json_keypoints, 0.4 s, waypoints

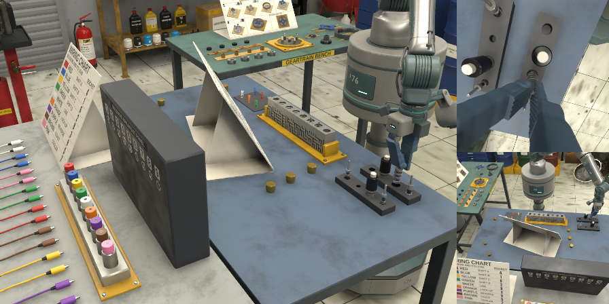R 472 509 83, -1 0 -100, -100 -1 1, 4. Base. Camera 1344 1219 726, -40 -77 -50, -88 48 -2
{"arm": {"points": [472.7, 509.7, 202.9, 483.9, 509.4, 82.8, 460.2, 509.2, 83.0]}, "base": [0.0, 0.0, 0.000]}

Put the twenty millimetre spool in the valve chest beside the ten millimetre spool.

{"arm": {"points": [474.5, 488.4, 263.4, 483.9, 488.1, 143.3, 463.9, 487.9, 143.4]}, "base": [0.0, 0.2, 0.000]}
